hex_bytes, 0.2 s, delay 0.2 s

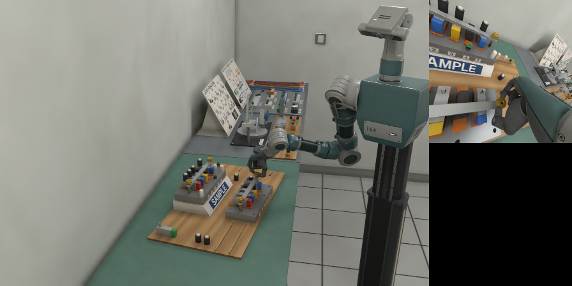R 174 875 1767, -1 100 -2, -60 1 80, 10, tips 18 29 106, 18 65 108, 6 45 63, -10 43 56, -22 41 51. Base. Camera 959, 0 38 93, 100 1 0

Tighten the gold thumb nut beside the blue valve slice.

7FB8037F57FD80376CE138047DF8077FC83C80F800800800800800800800800800800800800
